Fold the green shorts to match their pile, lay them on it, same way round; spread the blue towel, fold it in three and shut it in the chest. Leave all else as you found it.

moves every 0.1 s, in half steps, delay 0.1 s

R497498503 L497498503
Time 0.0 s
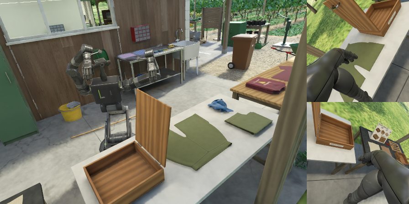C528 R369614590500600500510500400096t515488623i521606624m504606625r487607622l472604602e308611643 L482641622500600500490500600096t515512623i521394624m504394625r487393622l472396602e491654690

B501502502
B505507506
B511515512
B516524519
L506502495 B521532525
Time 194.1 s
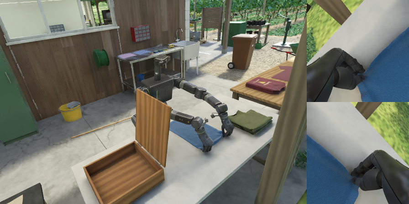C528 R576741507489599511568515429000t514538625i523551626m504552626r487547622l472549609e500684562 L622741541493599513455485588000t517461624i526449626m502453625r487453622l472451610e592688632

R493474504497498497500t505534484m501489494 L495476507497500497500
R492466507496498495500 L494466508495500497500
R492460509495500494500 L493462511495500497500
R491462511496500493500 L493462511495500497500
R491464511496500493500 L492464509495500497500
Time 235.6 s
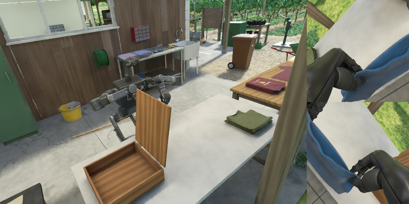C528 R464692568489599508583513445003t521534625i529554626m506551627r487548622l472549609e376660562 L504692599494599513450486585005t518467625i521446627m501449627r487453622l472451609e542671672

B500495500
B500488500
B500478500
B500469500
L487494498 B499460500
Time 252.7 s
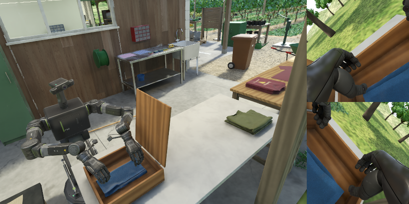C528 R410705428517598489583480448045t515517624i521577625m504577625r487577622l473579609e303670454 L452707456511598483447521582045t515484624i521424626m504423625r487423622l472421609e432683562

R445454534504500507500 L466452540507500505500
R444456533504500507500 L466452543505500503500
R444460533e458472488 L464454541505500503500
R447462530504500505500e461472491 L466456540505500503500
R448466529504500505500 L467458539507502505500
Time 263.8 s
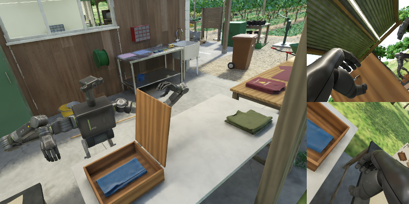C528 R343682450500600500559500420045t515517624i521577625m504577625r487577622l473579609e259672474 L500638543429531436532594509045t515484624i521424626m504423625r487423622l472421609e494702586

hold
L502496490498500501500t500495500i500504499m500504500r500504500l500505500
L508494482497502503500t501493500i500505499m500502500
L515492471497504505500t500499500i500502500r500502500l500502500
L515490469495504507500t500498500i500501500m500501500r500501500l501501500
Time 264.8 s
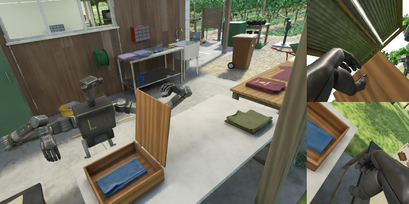C528 R342682450500600500559500420045t515517624i521577625m504577625r487577622l473579609e259672474 L504635532425522438525597503028t515473623i521431625m504428625r487427622l473425609e494698575

L508490457492504509500
L505492456494504508500
L502492456494504508500
L499494456494502508500
L498492457495502507500
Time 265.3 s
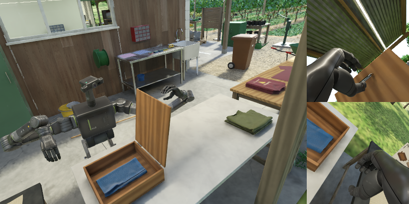C528 R342682449500600500559500420045t515517624i521577625m504577625r487577622l473579609e259672474 L506633521421513440518598497035t515478624i521428626m504428626r487427622l473425609e492696566

L495494460495502507500
L494494463495502507500
L493496464495502507500
L491496468
L489496472497502503500
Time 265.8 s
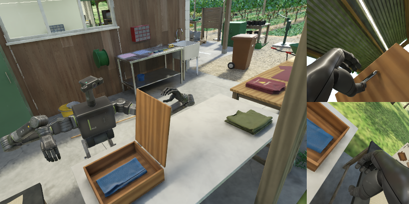C528 R342682449500600500559500420045t515517624i521577625m504577625r487577622l473579609e259672474 L505632512420506441513599493036t515478624i521428626m504428626r487427622l473425609e490696559

L490496477497500503500e497502490
L493496485497500503500
hold
hold
L500498503
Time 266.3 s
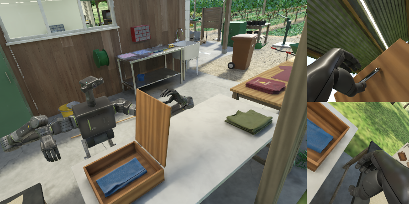C528 R342682449500600500559500420045t515517624i521577625m504577625r487577622l473579609e259673474 L504632508419504441511599491036t515478624i521428626m504428626r487427622l473425609e490696558

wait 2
L493498498
L489498493
L482498489
L481498487
L477498485
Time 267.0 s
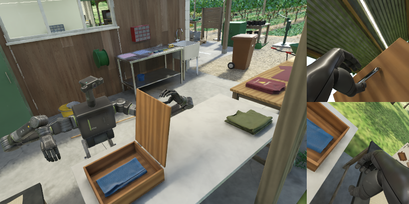C528 R342682449500600500559500420045t515517624i521577625m504577625r487577622l473579609e259673474 L502632506419504441511599491036t515478624i521428626m504428626r487427622l473425609e489698557

L477498485
L476498484
L479500484
L479498484498500501500
L480498486
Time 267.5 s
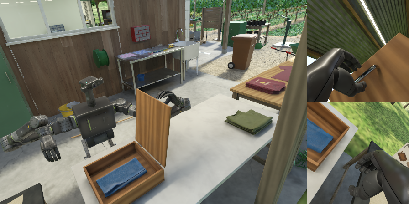C528 R342682449500600500559500420045t515517624i521577625m504577625r487577622l473579609e259673474 L497632502419504441511599491036t515478624i521428626m504428626r487427622l473425609e487701555

L480498489
L485498492
L490498495
hold
L498498501
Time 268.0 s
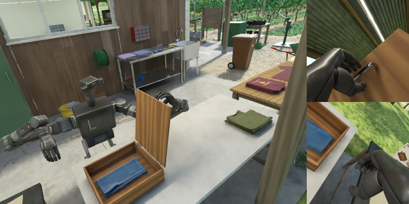C528 R342682449500600500559500420045t515517624i521577625m504577625r487577622l473579609e259673474 L493632499419503441511599490036t515478624i521428626m504428626r487427622l473425609e486702553

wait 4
L500498503
hold
hold
L497498503t500495500i500506500m500505500r500506500l500505500
L496496501
L494496500i500506500m500506500r500506500l500505500
L494494500502500499500t500497501i500506500m500506500r500506500l500505500
Lt500497501i500506500m500506500r500506500l500505500
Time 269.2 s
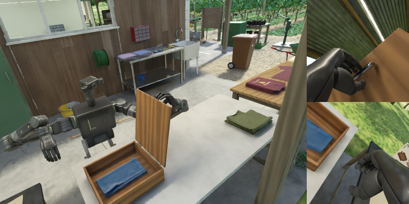C528 R342682449500600500559500420045t515517624i521577625m504577625r487577622l473579609e259673474 L493632499419503441511599490025t515474624i521434626m504434626r487433622l473431609e486703553

Lt500496500i500506500m500506500r500506500l500505500
Lt500494500i500506500m500506500r500506500l500505500
Lt500494500i500506500m500506500r500506500l500505500
Lt500494500i500507500m500506500r500506499l500505500
Lt500494499i500507499m500506499r500506499l500505500
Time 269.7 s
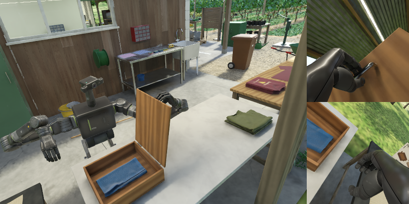C528 R342682449500600500559500420045t515517624i521577625m504577625r487577622l473579609e259673474 L492632499419504441511599491008t515467625i521444626m504444626r487443622l473439609e486702553

Lt500494499i500502499m500505499r500505500l500505500
Lt501490497i499507497m500502499r500506500l500508500
Lt502481493i499512496m500503498r501503499l500507500
Lt503474489i499516494m500505497r501505498
Lm500505497r501505498
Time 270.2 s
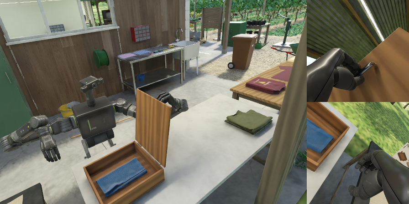C528 R342682449500600500559500420045t515517624i521577625m504577625r487577622l473579609e259673474 L492632498419504441511599491000t515462624i521446626m504448625r487448622l472449609e486702553

L501498504i498516493m501506497r501505498l500502500
Lm501505498r501505498
Ll501502499
Lt502477490m500503498r501505498
hold
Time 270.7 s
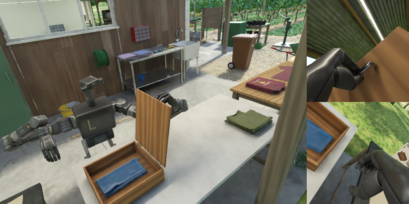C528 R342682449500600500559500420045t515517624i521577625m504577625r487577622l473579609e259673474 L492632498419504441512599491000t516461624i517448625m505450624r487450622l472450609e486703553

hold
L496494501502500499500
L486490493505500496500
L477486485506500492500t501478491m500501500
L469484482508500491500m500502500
L463484479508500491500t500478490m500502499e503482495
L461482476509500489500e502480496
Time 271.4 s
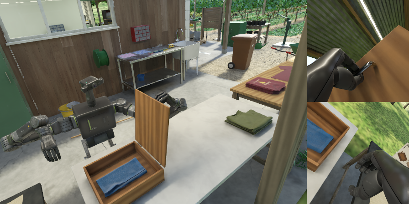C528 R343682449500600500559500420045t515517624i521577625m504577625r487577622l473579609e259672474 L488631495420510441517598495000t516461624i518450625m505452623r488453621l472450609e486700552

L459484474510500487500
L458484473510500487500
L456486470510500487500
L453488469512500487500t500478491
L451490468511500485500
